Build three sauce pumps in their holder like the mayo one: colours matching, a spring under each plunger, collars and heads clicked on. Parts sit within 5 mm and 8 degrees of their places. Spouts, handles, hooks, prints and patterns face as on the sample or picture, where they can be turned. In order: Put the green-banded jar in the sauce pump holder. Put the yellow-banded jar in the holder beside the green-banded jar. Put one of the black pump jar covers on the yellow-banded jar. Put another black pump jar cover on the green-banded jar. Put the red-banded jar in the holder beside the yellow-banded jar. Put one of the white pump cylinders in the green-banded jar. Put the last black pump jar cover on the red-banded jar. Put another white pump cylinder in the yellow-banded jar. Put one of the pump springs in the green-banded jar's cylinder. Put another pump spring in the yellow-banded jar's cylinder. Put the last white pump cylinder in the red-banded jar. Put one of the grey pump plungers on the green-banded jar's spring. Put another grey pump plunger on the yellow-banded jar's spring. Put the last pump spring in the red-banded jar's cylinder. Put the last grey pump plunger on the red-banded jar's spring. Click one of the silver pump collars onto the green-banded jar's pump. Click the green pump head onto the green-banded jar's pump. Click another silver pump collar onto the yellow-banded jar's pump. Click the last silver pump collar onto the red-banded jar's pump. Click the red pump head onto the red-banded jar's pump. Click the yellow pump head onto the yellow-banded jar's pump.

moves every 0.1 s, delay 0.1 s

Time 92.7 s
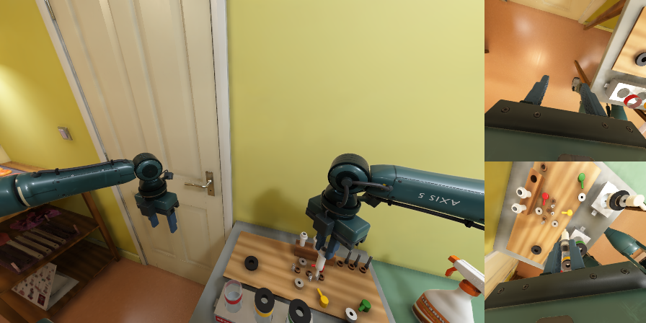C525 R549589311500600500545500411016e612532270 L443600345500600500595500468061e387540295

R469503467
R479505477
R490504489
R496502497500500500500
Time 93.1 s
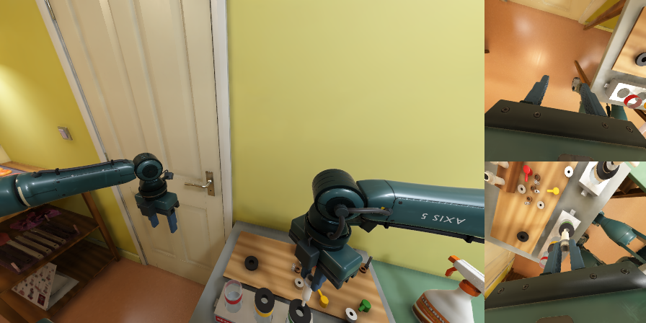C525 R537590299500600500545500411016e609532273 L443600345500600500595500468061e387540295

hold
R500500500
R501501500
R500508501
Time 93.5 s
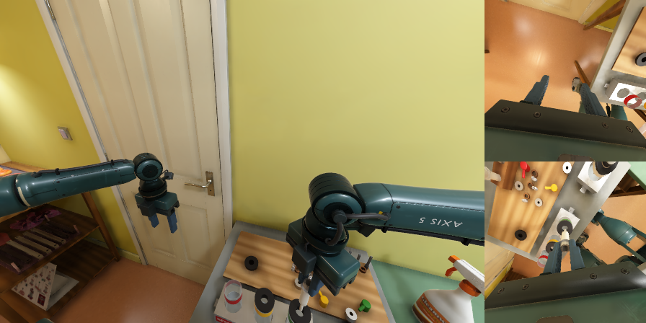C525 R537590298500600500545500410016e608532273 L443600345500600500595500468061e387540295

R499517501
R499525501e498510503
R500528500e499510502 Le500496500
R500526500
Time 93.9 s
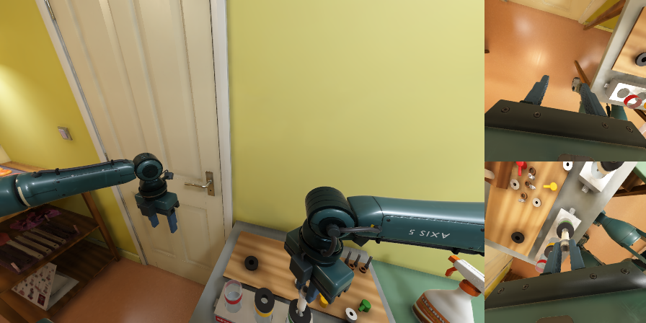C525 R537598299500600500545500410016e608535274 L443600345500600500595500468061e387540295

R500523500
R500526500
R500528500
R500523500
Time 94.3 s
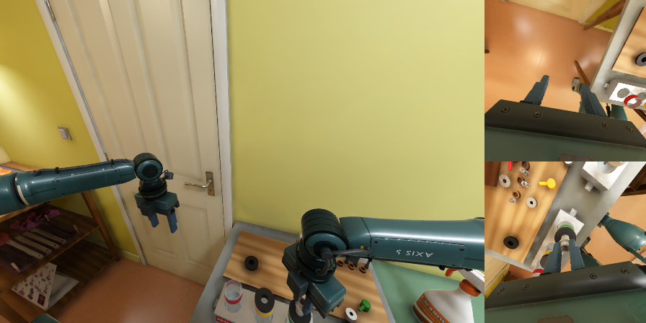C525 R537610299500600500545500411016e608541275 L443600345500600500595500468061e387539295

R500514500
R500506500
hold
hold
R500501500500500500515 L512500500
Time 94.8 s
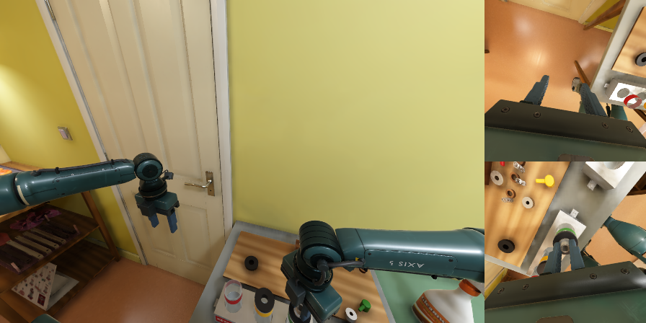C525 R537615299500600500545500411016e607544275 L443600345500600500595500468061e387539295

L525501499500498500505
L540510499500489500500
R501499500 L551520499500480500500
R502486502 L556525498500478500500
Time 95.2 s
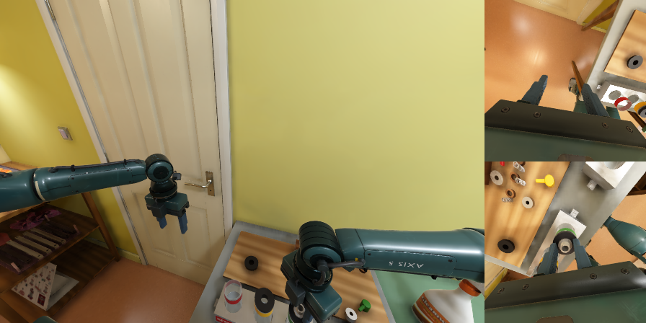C525 R537615299500600500545500411031e607544275 L453602345500600500597500475066e392538301

R505474508500500500504 L556527498500479499500e539501534
R515476524 L555527498501481499500e544501532
R526486541 L555528498500482500500
R532497550 L555528498500481500500
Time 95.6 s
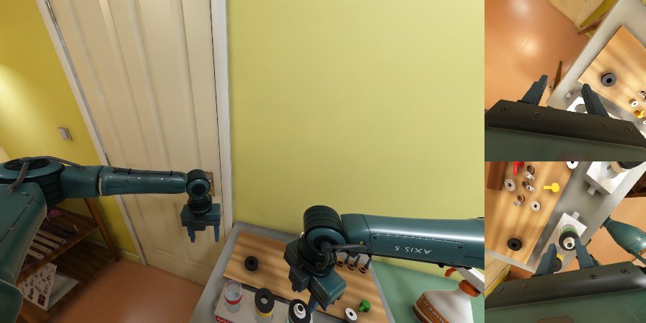C525 R540607304500600500545500411035e609540274 L477614344500600500600500506066e410538316

R533505551 L554528498500479499500
R533509551 L553529498501479499500
R533509553 L550531498501481499500e549517512
R533509553 L538529499500489499500
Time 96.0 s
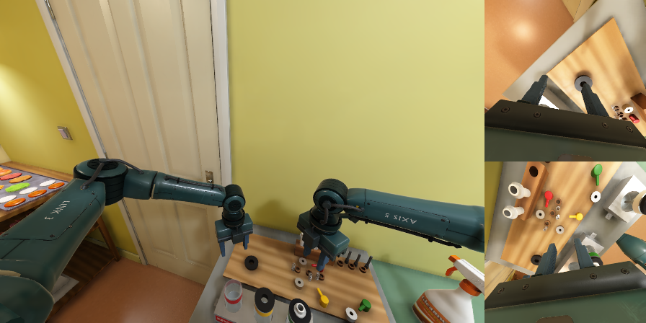C525 R554608326500600500545500410035e609542274 L500626342499600500594501535066e433545326

R532510551 L524525500
R526511541 L511514501
R518512528
R509507514501500500500
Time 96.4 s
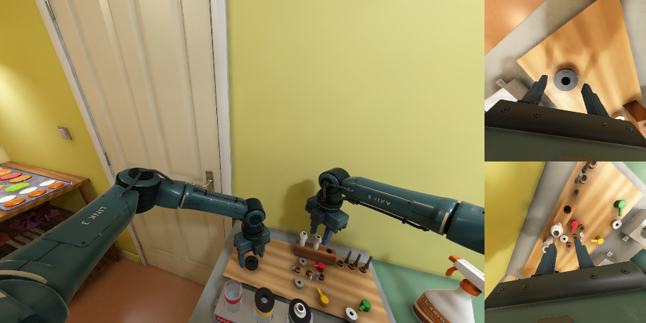C525 R568612348500600499545499410035e600547280 L512636342500600499590501544066e445551327

R502503505 L499500500
hold
hold
hold
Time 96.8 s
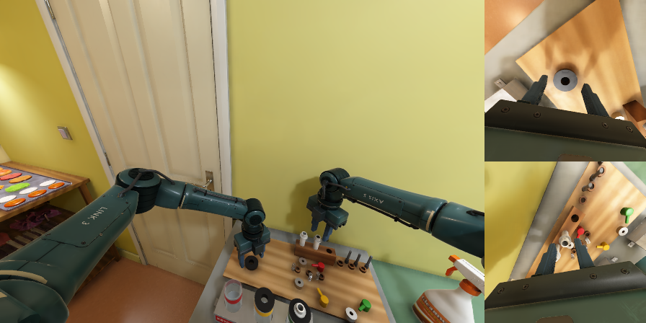C525 R570613350500600500545500410035e599547281 L512636342500600500590500544066e445551328

hold
L500508500
L500516501500499500477
L499513500
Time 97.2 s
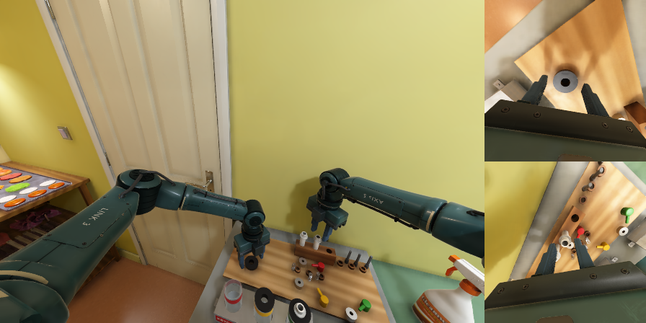C525 R570614350500600500545500410035e599547281 L512638342500600500590500544066e445552328

hold
L500500500
hold
hold
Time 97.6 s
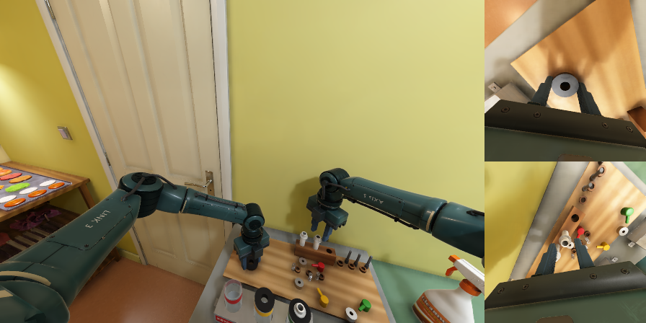C525 R570614350500600500545500410035e599547281 L512641342500600500589500545047e446553327

L500498500500501500495
L500486499
L499472497
L495458491e486475500
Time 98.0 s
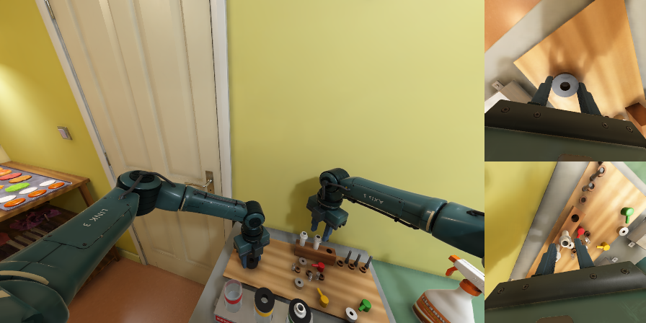C525 R570614350500600500545500410035e599547281 L512636341500600500590500544047e445552327

L491451482e481470499
L486454471e475471496
L481463461
L477473454
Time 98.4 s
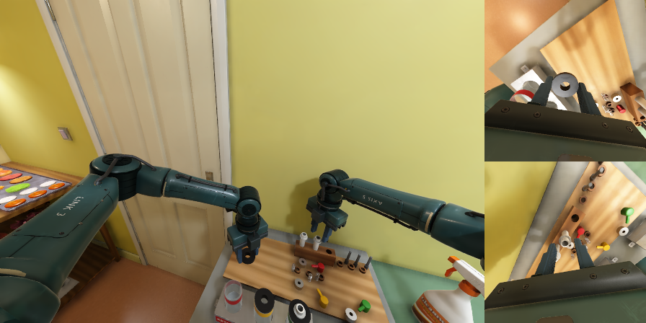C525 R570614350500600500545500410035e599548281 L506616330500600500590500544047e434539326

L476481453
L480494461
L486505473e491500497
L493508486
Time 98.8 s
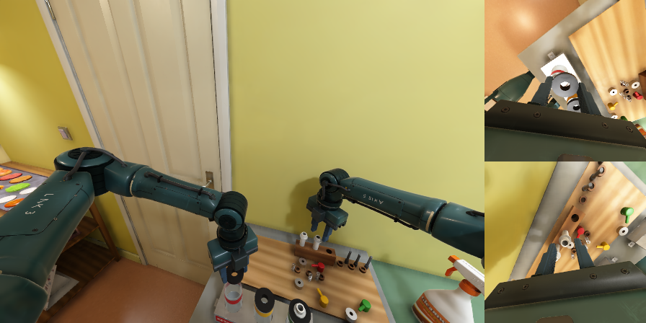C525 R570614350500600500545500410035e599548281 L497612313500600500590500544047e426537324

L498506496
hold
hold
hold
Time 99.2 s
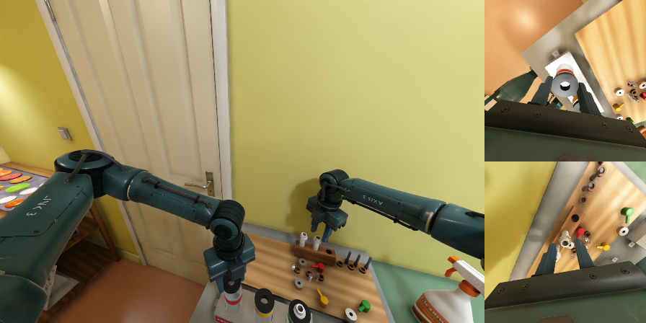C525 R570615350500600500545500410035e599548281 L497614312500600500590500544047e426538324

L502504497
L504508495
L503508496
L501507499
L500507500
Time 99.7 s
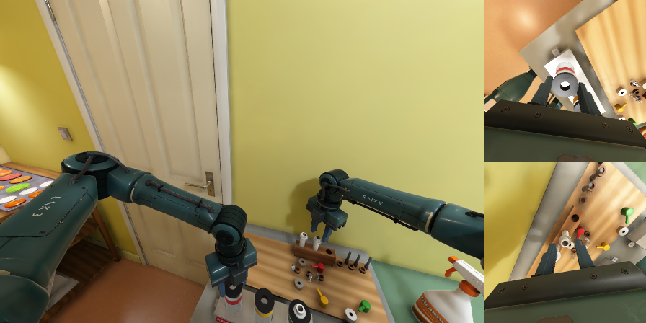C525 R570615350500600500545500410035e599548281 L498617311500600500590500544047e427540324

L500507500
hold
hold
L500501500
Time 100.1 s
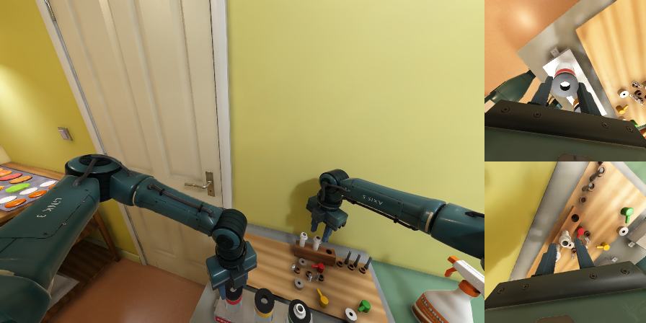C525 R570614350500600500545500410035e599548281 L498619311500600500590500544047e428541325

hold
R500501500 L500501500500499500515
R500506500
R500511500
R500512500
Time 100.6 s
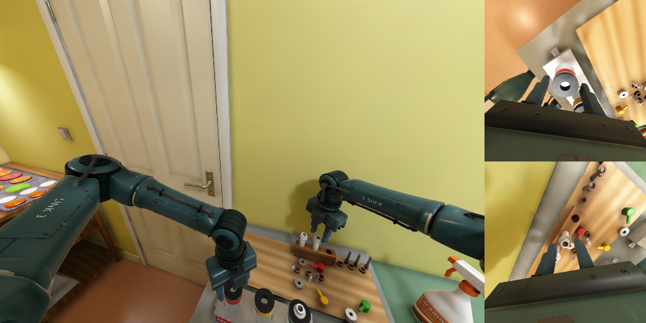C525 R570617350500600500545500410035e599549281 L498619311500600500589500545062e428541324

R500510500500500500476 L499498500
R500506500 L493488504
L485477509500502500500
L470474519500511500500
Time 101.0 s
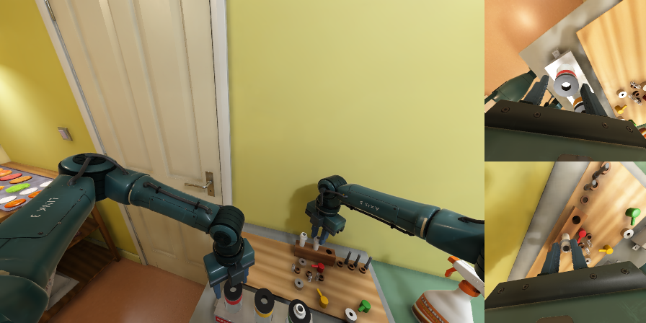C525 R570620350500600500545500411016e598551281 L495614313500600500590500544062e423539323

L456478527500520501500
L448483531500524501500e449494469
R500498500500500500494 L446486533500524500500e454497466
R500486500 L446487533500524500500
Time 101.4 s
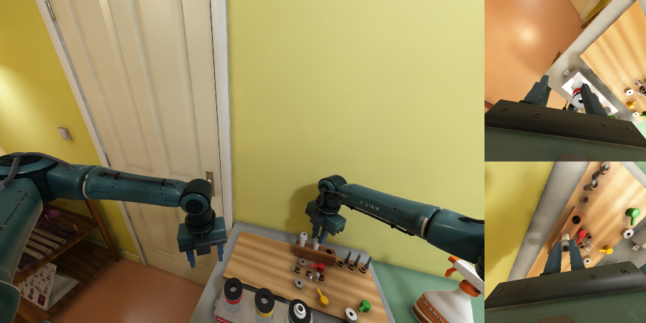C525 R570619350500600500545500411016e598550281 L477606324500600500598500518062e407536314

R499471500 L446488533501524501500
R497456498 L447489532501527501500
R493449494 L449491531500529501500
R480456483e507473494 L457495526500519501500
